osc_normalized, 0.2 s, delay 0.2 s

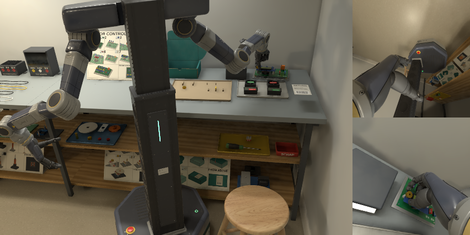R 296 -728 865, 2 0 -100, 80 -60 2, 10, tips 4 29 125, 27 63 126, 6 45 70, -10 41 63, -22 40 57. L 25 425 748, 26 -89 -38, 48 -23 85, 96, tips 15 12 123, 21 -106 124, 4 -106 125, -13 -107 122, -28 -104 102. Base. Camera -1228 220 1545, 83 -24 -50, -30 -95 -6

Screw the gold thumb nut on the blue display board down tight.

[0.000, 0.000, 0.000, 0.000, 0.000, 0.000, 1.00, 0.048, 0.045, -0.009, -0.025, -0.050, -0.015, 0.000, 0.000, 0.000, 0.000, 0.000, 0.000, 0.000, 0.000, 0.000, 0.000, 0.000, 0.000, 0.000, 0.000, 0.000, -1.00, 0.000, 0.000, 0.000, 0.000, 0.000, 0.000, 0.000, 0.000, 0.000, 0.000, 0.000, 0.000, 0.000, 0.000, 0.000, 0.000, 0.000, 0.000]
